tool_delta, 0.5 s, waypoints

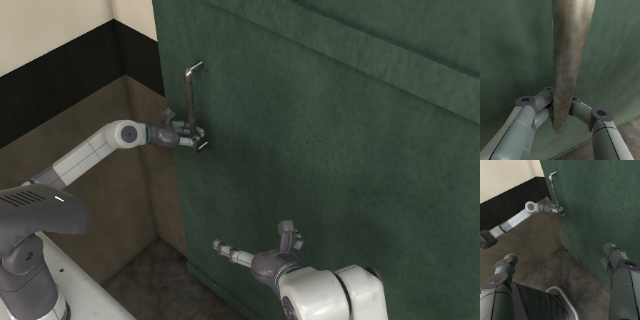R 36 752 494, -29 55 79, 96 19 22, 126, tips 0 -75 146, 12 74 147, -12 74 147. L -119 994 1035, 81 40 43, 47 0 -88, 0, tips 0 6 144, 12 4 142, -12 0 144. Camera 2014, 0 73 68, 100 0 0

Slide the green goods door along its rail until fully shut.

R500500500500500500500 L494457484503500499500t500476486i500510494m500514491
